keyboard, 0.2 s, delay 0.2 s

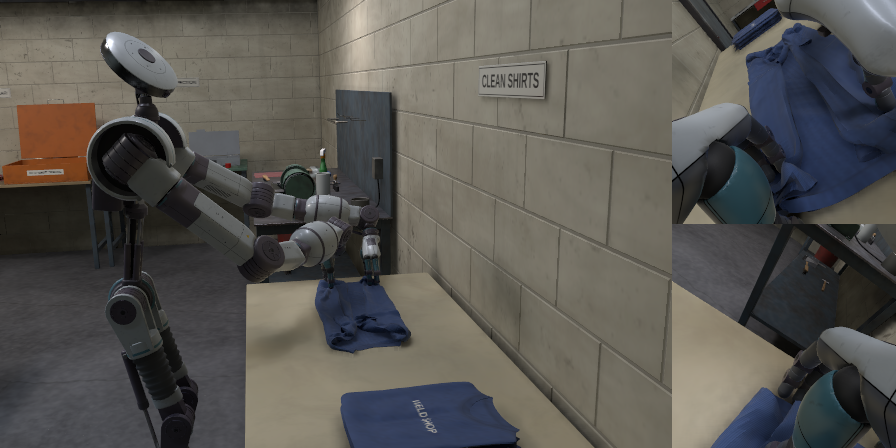R -47 751 2375, -1 100 -4, -13 4 99, 52, tips 20 22 153, 30 94 155, 6 95 155. L 111 751 2396, 1 100 -6, -14 6 99, 52, tips 21 -22 153, 30 -94 154, 6 -94 154. Base. Camera 774, -1 22 98, 100 3 0

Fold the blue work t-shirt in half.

R> f1 w1 k2 L> i1
